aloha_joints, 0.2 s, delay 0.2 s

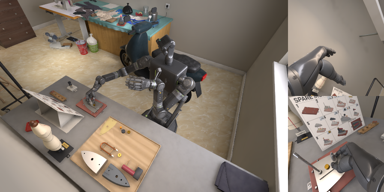R joints 24 47 -5 91 49 -51 60, 598 -401 60, 44 57 -69, 78 -63 -3, 8, tips 16 31 124, 16 64 125, 6 45 62, -11 43 56, -22 42 51. L joints 51 -12 -19 131 -2 -63 77, 462 1 508, 53 -83 16, -69 -54 -49, 96, tips 15 12 123, 21 -106 124, 4 -106 125, -13 -107 122, -28 -104 102. Torso joints 245. Base. Camera 910 508 1088, -51 -44 -74, -68 74 3
[0.881, -0.212, -0.328, 2.295, -0.037, -1.106, 1.345, 1.00, 0.015, 0.012, 0.123, 0.021, -0.106, 0.124, 0.004, -0.106, 0.125, -0.013, -0.107, 0.122, -0.028, -0.104, 0.102, 0.427, 0.816, -0.093, 1.585, 0.857, -0.888, 1.045, 0.09, 0.016, 0.031, 0.124, 0.016, 0.064, 0.125, 0.006, 0.045, 0.062, -0.011, 0.043, 0.056, -0.022, 0.042, 0.051, 0.245, 0.000, 0.000, 0.000]

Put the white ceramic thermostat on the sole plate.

[0.882, -0.212, -0.328, 2.295, -0.037, -1.106, 1.345, 1.00, 0.015, 0.012, 0.123, 0.021, -0.106, 0.124, 0.004, -0.106, 0.125, -0.013, -0.107, 0.122, -0.028, -0.104, 0.102, 0.417, 0.804, -0.097, 1.569, 0.852, -0.865, 1.033, 0.00, 0.018, 0.049, 0.119, 0.019, 0.046, 0.119, 0.006, 0.044, 0.063, -0.011, 0.043, 0.056, -0.022, 0.041, 0.051, 0.245, 0.000, 0.000, -0.001]
